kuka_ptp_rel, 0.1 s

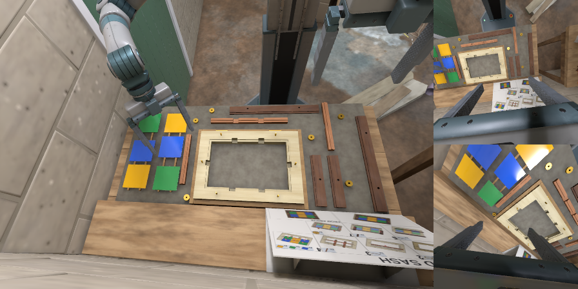R joints 18 61 -20 112 66 -79 -9, 555 -416 264, 31 20 -93, -62 78 -3, 128. L joints 98 19 -79 99 -81 102 -98, 566 23 534, 0 0 -100, 0 100 0, 128. Torso joints 923. Base. Camera 880 -162 881, -44 -15 -89, -8 99 -13

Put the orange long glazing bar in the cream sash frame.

R: PTP_REL {A1 -0.45, A2 -1.18, A3 -0.12, A4 -0.52, A5 -1.72, A6 -2.19, A7 3.72}
